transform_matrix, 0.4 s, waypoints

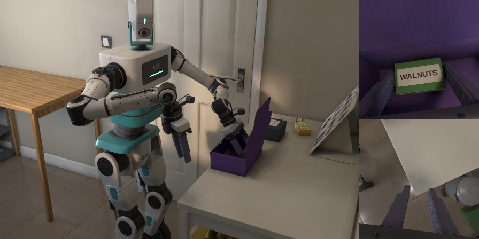R 484 -322 1022, 14 20 -97, 87 -49 2, 35. L 581 90 866, 59 3 -81, 6 -100 0, 94. Base. Camera 1112 -1402 1694, -47 79 -39, 86 52 0
right matrix: 0.466 0.874 0.138 0.484 0.850 -0.486 0.205 -0.322 0.246 0.022 -0.969 1.022; gripper: 0.035
left matrix: 0.806 0.061 0.589 0.581 0.051 -0.998 0.035 0.090 0.590 0.002 -0.808 0.866; gripper: 0.094
base: 0.000 0.000 0.000

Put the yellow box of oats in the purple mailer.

left matrix: 0.806 0.059 0.589 0.581 0.050 -0.998 0.032 0.092 0.590 0.003 -0.808 0.945
